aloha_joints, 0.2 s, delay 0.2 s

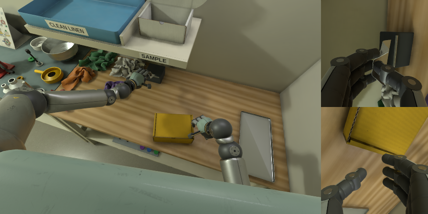R joints -16 4 -10 119 -15 -78 -10, 446 -145 135, 40 11 -91, 73 56 39, 25, tips 0 -22 145, 23 21 146, 0 21 146, -23 21 147. L joints 52 41 -98 77 22 -17 75, 726 183 180, 87 -32 -37, -35 12 -93, 0, tips 0 7 143, 23 -1 144, 0 -6 147, -23 0 144. Torso joints 927. Base. Head 8 59. Camera 122 11 838, 51 8 -86, 15 -99 0
[0.911, 0.719, -1.707, 1.352, 0.385, -0.298, 1.312, 0.00, 0.000, 0.007, 0.143, 0.023, -0.001, 0.144, 0.000, -0.006, 0.147, -0.023, 0.000, 0.144, -0.277, 0.070, -0.167, 2.079, -0.255, -1.358, -0.171, 0.20, 0.000, -0.022, 0.145, 0.023, 0.021, 0.146, 0.000, 0.021, 0.146, -0.023, 0.021, 0.147, 0.927, 0.000, 0.000, 0.000, 0.147, 1.028]

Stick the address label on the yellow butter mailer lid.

[0.912, 0.730, -1.710, 1.382, 0.395, -0.315, 1.299, 0.00, 0.000, -0.001, 0.139, 0.023, -0.002, 0.144, 0.000, 0.006, 0.142, -0.023, 0.000, 0.144, -0.295, 0.067, -0.157, 2.097, -0.261, -1.353, -0.175, 0.20, 0.000, -0.023, 0.145, 0.023, 0.021, 0.147, 0.000, 0.021, 0.146, -0.023, 0.021, 0.147, 0.927, -0.019, -0.010, 0.000, 0.147, 1.028]
